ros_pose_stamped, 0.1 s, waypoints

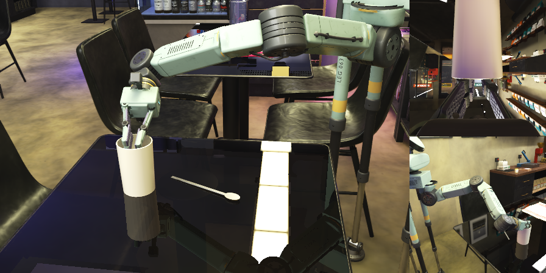R 859 -229 128, 70 59 -42, -64 77 0, 13. Camera 1385 518 556, -64 -64 -42, -70 72 -3
pose: {position: {x: 0.8586, y: -0.2289, z: 0.1278}, orientation: {x: -0.288, y: 0.790, z: 0.185, w: 0.508}}
gripper: {position: 0.0134}

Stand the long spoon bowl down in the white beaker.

pose: {position: {x: 0.8588, y: -0.2283, z: 0.1281}, orientation: {x: -0.288, y: 0.791, z: 0.185, w: 0.508}}
